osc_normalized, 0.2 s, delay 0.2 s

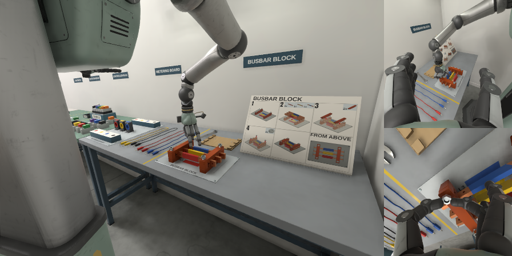R 518 -114 68, 1 1 -100, -80 -60 -1, 11, tips 0 -17 129, 23 78 145, 0 12 130, -23 77 145. L 388 193 448, 14 -98 -15, -98 -12 -14, 126, tips 0 76 145, 23 -74 147, 0 -74 147, -23 -74 147. Base. Camera -294 -374 387, 92 27 -29, 26 -96 -7

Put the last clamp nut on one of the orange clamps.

[0.000, 0.000, 0.000, 0.000, 0.000, 0.000, 0.75, 0.000, -0.008, 0.001, 0.000, 0.000, 0.000, 0.000, 0.007, 0.001, 0.000, 0.000, 0.000, 0.000, 0.000, 0.000, 0.000, 0.000, 0.000, -1.00, 0.000, 0.000, 0.000, 0.000, 0.000, 0.000, 0.000, 0.000, 0.000, 0.000, 0.000, 0.000, 0.000, 0.000, 0.000]
